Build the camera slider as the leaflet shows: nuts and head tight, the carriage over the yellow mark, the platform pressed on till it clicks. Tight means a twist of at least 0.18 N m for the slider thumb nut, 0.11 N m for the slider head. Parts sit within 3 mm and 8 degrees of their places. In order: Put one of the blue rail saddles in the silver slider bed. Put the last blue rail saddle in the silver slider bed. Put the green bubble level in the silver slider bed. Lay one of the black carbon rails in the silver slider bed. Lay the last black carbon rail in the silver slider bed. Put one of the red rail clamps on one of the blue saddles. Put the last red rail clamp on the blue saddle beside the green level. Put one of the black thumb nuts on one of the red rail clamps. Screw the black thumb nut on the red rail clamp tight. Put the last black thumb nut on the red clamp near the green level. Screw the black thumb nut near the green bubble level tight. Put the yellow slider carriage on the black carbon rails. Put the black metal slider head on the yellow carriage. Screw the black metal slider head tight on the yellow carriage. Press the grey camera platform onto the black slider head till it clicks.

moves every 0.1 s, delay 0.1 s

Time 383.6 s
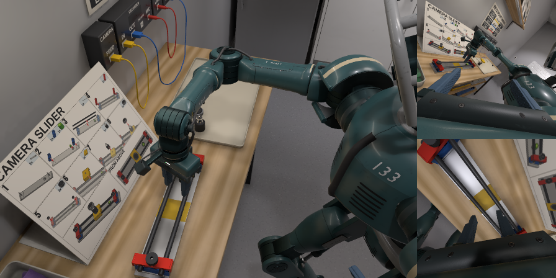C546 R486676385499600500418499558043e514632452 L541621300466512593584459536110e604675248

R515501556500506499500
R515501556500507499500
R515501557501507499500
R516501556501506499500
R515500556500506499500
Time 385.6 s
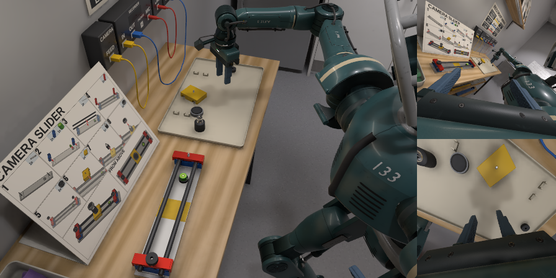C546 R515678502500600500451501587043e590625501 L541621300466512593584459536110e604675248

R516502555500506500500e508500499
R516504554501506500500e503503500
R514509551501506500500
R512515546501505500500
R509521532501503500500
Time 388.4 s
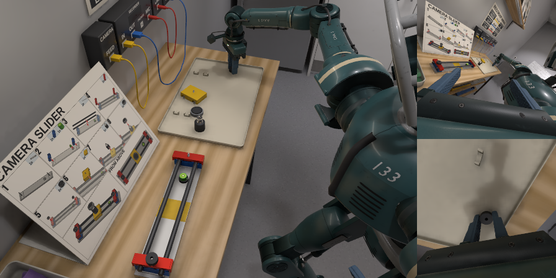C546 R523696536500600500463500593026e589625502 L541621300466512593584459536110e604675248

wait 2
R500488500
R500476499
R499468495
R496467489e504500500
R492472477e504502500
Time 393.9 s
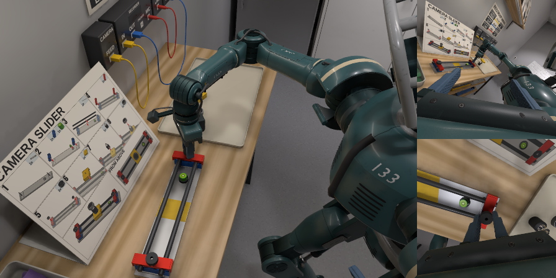C546 R490682418500600500463500593026e533635480 L541621300466512593584459536110e603675248

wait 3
R500501501
hold
R499502500
R499502500
R500502500
R500502500
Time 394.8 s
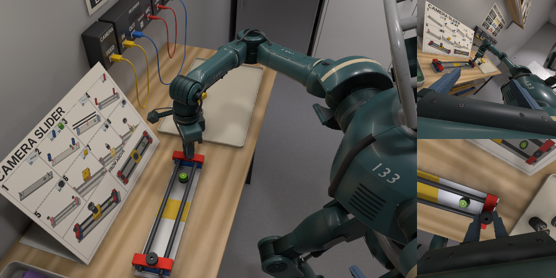C546 R490683418500600500463501593026e533635480 L541621300466512593584459536110e603675248

hold
hold
hold
R499500500500517500500
R499500500500535500500
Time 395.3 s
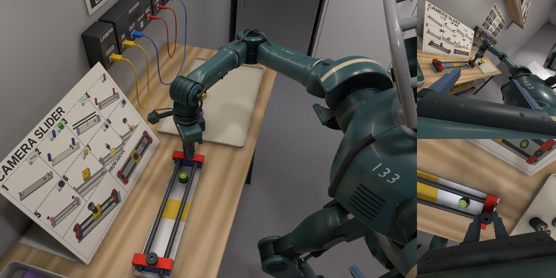C546 R490683418500600500465500594026e533635480 L541621300466512593584459536110e603675248

R499500500500546501500
R499501501500551501500
R499501501500553501500
R499500501500554500500
R499500501500555500500e499498499
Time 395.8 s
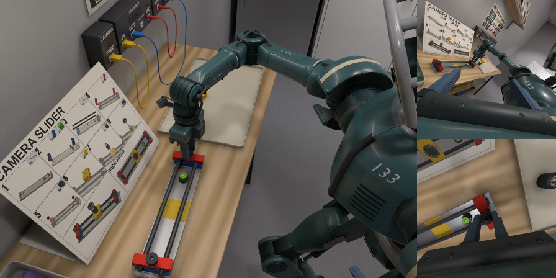C546 R490684418500600500548500588026e533636480 L541621300466512593584459536110e603675248

R499500501500554501500
R499500501500554501500
R499500501500553501500
R500500501500550500500
R500500501500543500515
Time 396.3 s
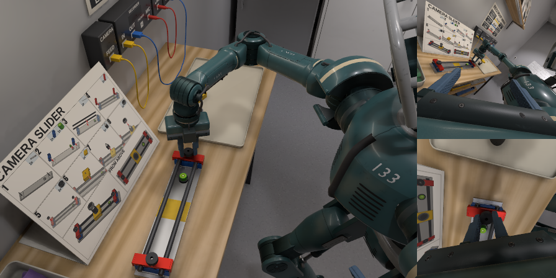C546 R490684418500600499598500521026e533636480 L541621300466512593584459536110e603675248

R500500501500527500508
hold
R500500500
R500500500500497500500
R500500500500482500500
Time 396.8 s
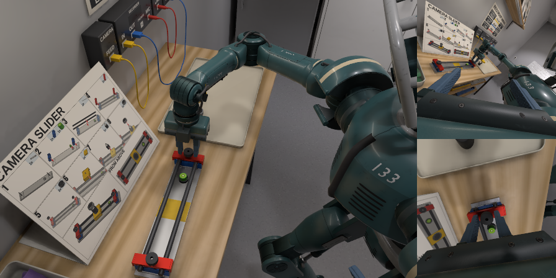C546 R490684418500600500598500481034e533637480 L541621300466512593584459536110e603675248

R500500500501466500500e500496501
R500500500501454500500
R500500500500448499500
R500500500500446499500
R500500500500445500500
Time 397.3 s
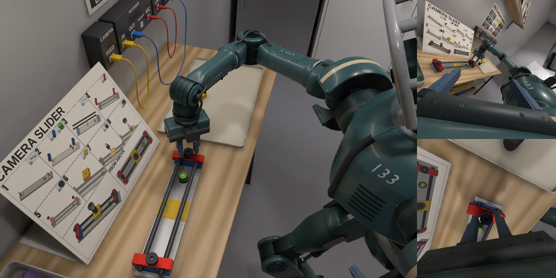C546 R490684418501600500588500548034e533636480 L541621300466512593584459536110e603675248

R500500499500445500500
R500500500500446500500
R500500500501446500500e499497499
R500500500501445500500
R500500500500445500500
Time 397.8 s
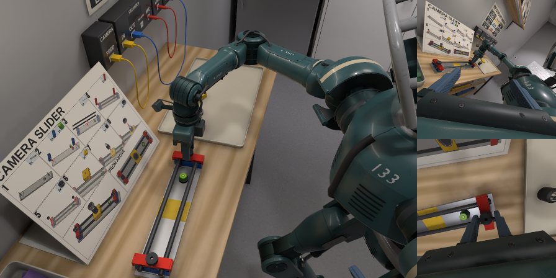C546 R490684418500600500509500600034e533636480 L541621300466512593584458536110e603675248

R500500500500445499500
R500500500500446500500
R500500500500445500500
R500500500500445500500
R500500500500445500500e500497500
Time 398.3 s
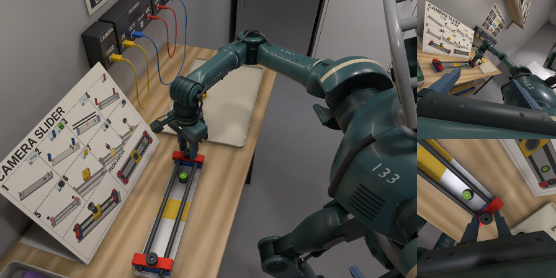C546 R490684418500600500422500563034e533636480 L541621300466512593584459536110e603675248

R500500500501445500500
R500500500501446500500
R500500500500445499500
R500500500500446499500
R500500500500446500500
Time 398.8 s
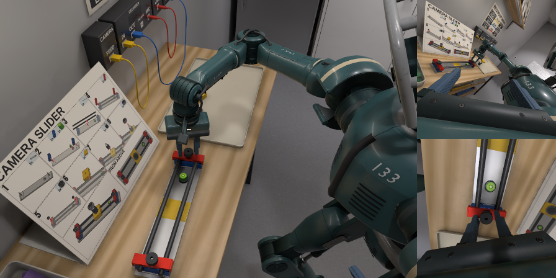C546 R490684418500600500404500471034e533635480 L541621300466512593584459536110e604675248

R500500500500446500500
R500500500501446500500
R500500500501445500500e499497499
R500500500500446499500
R500500500500447499500
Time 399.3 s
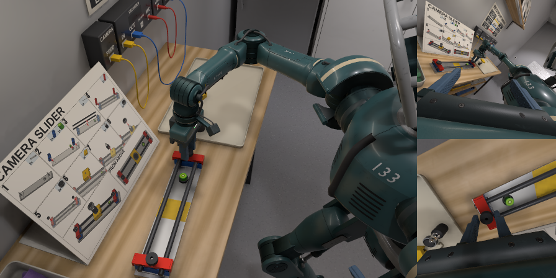C546 R490684418500600500471500404034e533635480 L541621300466512593584458536110e604675248

R500500500500450500500
R500500500500456500500
R500500500500474500500
R500500500501490500500
hold
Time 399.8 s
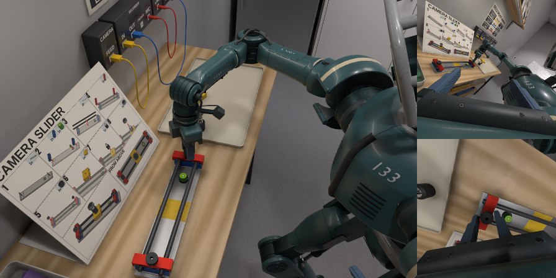C546 R490684418500600499539499408034e533635480 L541621300466512593584459536110e604675248

R500500500500500500466
hold
hold
hold
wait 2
R500500501500517500500
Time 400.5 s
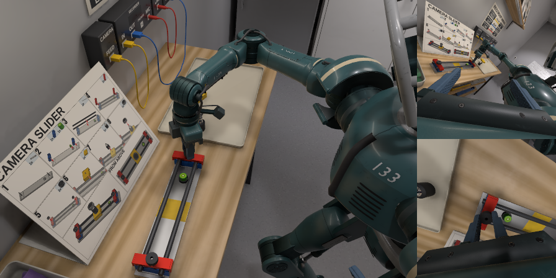C546 R490684418500600500539500408025e533635480 L541621300466512593584459536110e604675248

R500500501500535500500
R500500501500548500500e499497499
R500500501500553500500
R500500501500555501500
R500500501500555501500
